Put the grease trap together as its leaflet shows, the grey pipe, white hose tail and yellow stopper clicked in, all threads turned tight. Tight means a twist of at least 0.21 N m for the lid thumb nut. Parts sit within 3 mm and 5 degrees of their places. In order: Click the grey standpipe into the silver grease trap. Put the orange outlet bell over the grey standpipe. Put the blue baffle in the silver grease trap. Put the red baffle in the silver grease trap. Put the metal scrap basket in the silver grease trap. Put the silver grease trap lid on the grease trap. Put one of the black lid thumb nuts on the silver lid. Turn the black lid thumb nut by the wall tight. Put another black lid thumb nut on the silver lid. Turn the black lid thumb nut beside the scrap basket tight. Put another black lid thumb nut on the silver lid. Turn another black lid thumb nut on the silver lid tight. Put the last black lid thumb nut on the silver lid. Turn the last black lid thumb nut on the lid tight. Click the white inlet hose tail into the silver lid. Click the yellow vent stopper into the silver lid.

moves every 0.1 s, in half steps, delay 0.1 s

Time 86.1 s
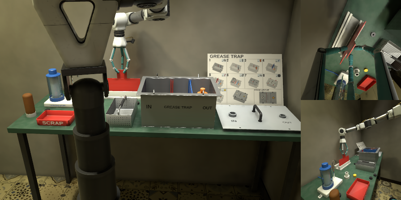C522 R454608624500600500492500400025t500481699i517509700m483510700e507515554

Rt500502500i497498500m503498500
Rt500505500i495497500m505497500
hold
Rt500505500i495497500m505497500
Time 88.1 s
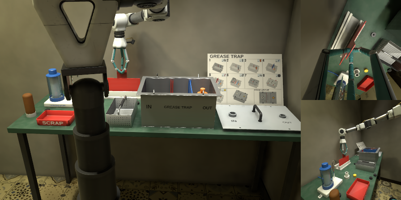C522 R454608624500600500492500400000t500493698i504503699m496503698e507515554

R499446496
R499444496
R499440498
R499426498
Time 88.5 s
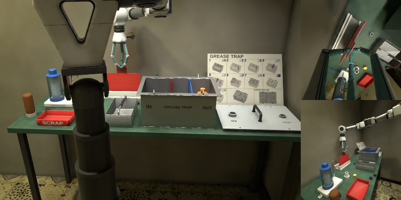C522 R454598624500600500492500400000t500493698i504503699m497503698e509510555

R499410496
R499386496
R500370494
R503360488500494500500
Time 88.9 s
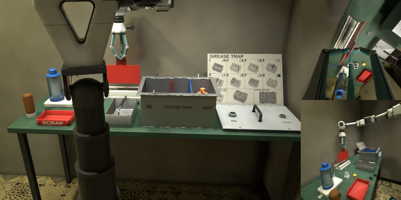C522 R454586624500600500492500400000t500493698i504503699m497503698e511504555

R514360481500490500500
R533374466498478499500
R550392448499468498500
R564422435499458498500e589464473
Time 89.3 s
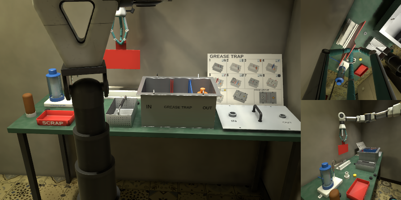C522 R456563622500600500498500400000t500493698i504503699m497503698e517493555

R571448427500454500500e599476468
R573474425498452499500
R573488425498452499500
R573496425498452499500
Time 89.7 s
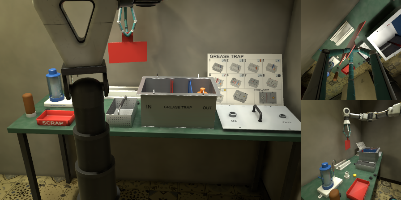C522 R468552610500600501524501403000t500493698i504503699m497503698e533488549

R573496425498454499500
R573496425498454499500
R571496425498452499500
R571498425498452499500
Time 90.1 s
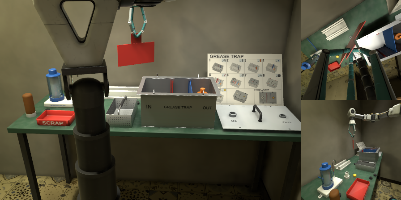C522 R481552598500600501550501413000t500493698i504503699m497503698e549489541

R573498425498452499500
R573496425498452499500
R573496425498452499500
R571496425498452499500
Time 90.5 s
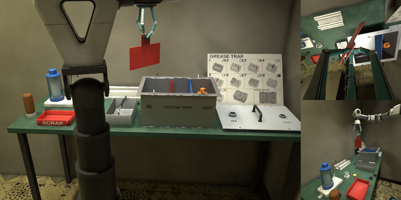C522 R494552585500600501573500431000t500493698i504503699m497503698e563490530

R571496425498454499500
R573496425498454499500
R573496425498454499500
R573498425500452500500
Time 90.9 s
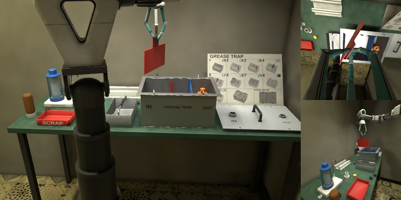C522 R507552573500600500589500454000t500493698i504503699m497503698e574491516

R571500427500452500500
R567516432500456500500
R556532441498462499500
R538546461498476499500
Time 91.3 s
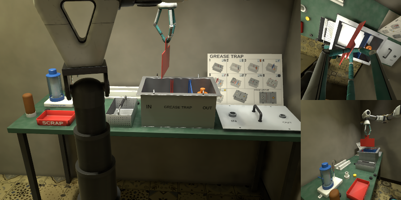C522 R519553560500600501598500481000t500493698i504503699m497503698e584492500

R519546478498486499500
R505530491
R497514495
hold
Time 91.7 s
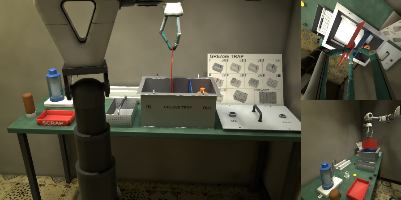C522 R524561555500600500600500493000t500493698i504503699m497503698e586493493

hold
hold
hold
hold
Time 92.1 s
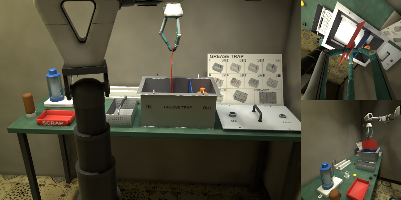C522 R524561555500600500600500493000t500493698i504503699m497503698e586493492

R498504491507502496500
R498508485510504493500
R498508485510502493500
hold
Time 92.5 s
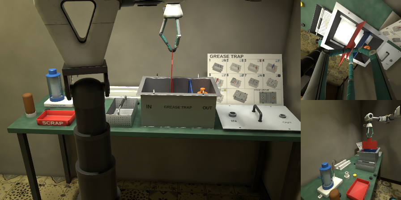C522 R524562555502600503600498492000t500493698i504503699m497503698e587493491

hold
hold
hold
R497502497502500501500
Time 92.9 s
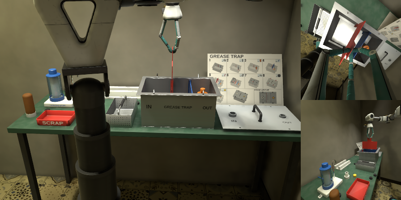C522 R525563554504600505600497492000t500493698i504503699m497503698e587493491

R497506497
R499510498502502501500
R499510498
R499510498
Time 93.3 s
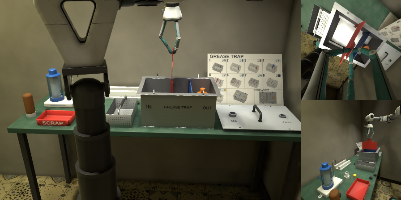C522 R524564554503600506600497491000t500493698i504503699m497503698e587493490

R497508497
R497506495
R498502493
R498500491
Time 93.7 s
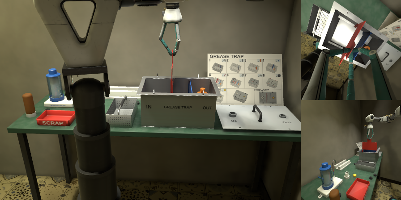C522 R524566554503600506600497491000t500493698i504503699m497503698e587493490

R496500491
R498502493
R497504495
R498508499498500499500
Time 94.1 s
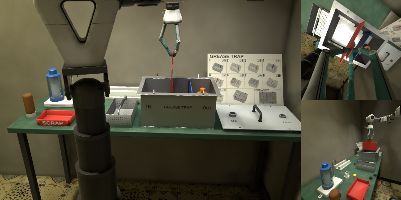C522 R524567553503600506600497491000t500493698i504503699m497503698e588493489

R499510504
R498514508496500501500
R497516510496500501500
R498518508496500501500
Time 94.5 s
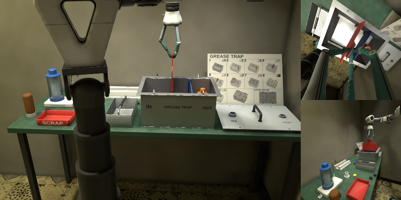C522 R525569554503600504600497491000t500493698i504503699m497503698e587494491

R499516504
R499508502498500499500
hold
hold
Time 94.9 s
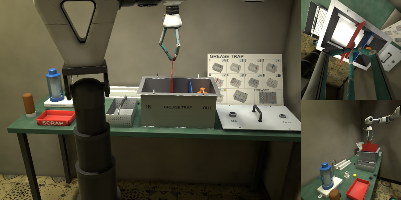C522 R525572555503600502600497491000t500493698i504503699m497503698e586494493

hold
R497512497
R497528497
R497544497
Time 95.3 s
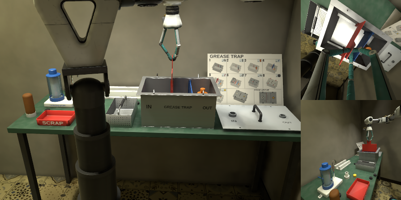C522 R525573555503600502600497491000t500493698i504503699m497503698e586494493

R499552498500498500500
R499564496
R499574498
R499582498
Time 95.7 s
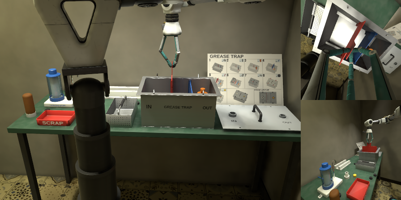C522 R524584555503600501600497492000t500493698i504503699m497503698e586496495

R499584498
R497584497
R497582497e493512519
R499570498e491510518
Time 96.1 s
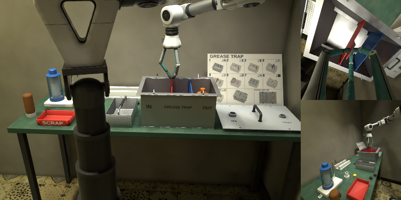C522 R525597555503600501600497492000t500493698i504503699m497503698e585498497

R499554498e494504515
R499540498e495506509
R499528498
R499516498
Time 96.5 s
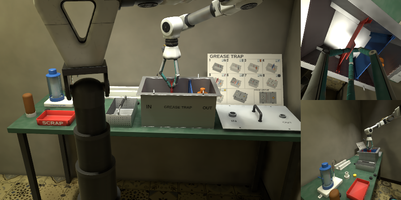C522 R524608555503600501600497492000t500493698i504503699m497503698e583500500

hold
hold
hold
Rt500513495i483490492m516490492
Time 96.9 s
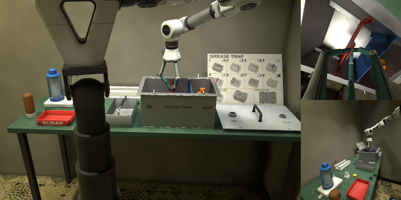C522 R525611555503600501600497492000t500493698i504503699m497503698e583500501

R499498498500502500500t500499500i500500501m500500501
Ri501500500m499500500
Rt500499500i501501500m499500500
Rt500499500i501501499m499500499
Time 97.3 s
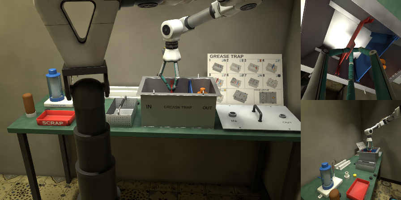C522 R525610555503600501600497491002t500491698i505504700m495504699e583500501

Rt500498499i502501499m498501499
Rt500493500i507503500m492504500
Rt500492501m491504501
Rt500496502i505502501m494502501
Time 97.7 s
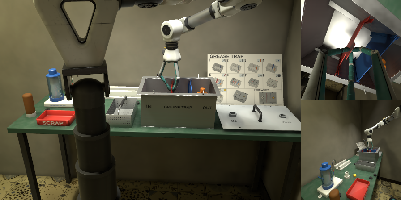C522 R525611555503600501600497491009t500487698i509506699m492506698e583500501

R497494497t500500501i502501500
R497480497
R497460497
R494432498i501500500
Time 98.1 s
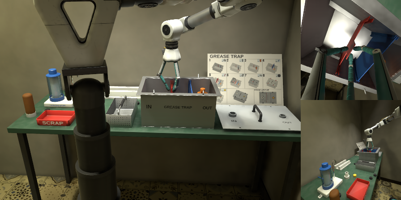C522 R524610555503600501600497491019t500484700i513508699m486508699e583500501

R484416498500498500500t500497500i503501500m498501500
R449430496t500492500i508504500m493504500
R409458497t500492500i507504500m493504500
R378484496i505503500m495503500
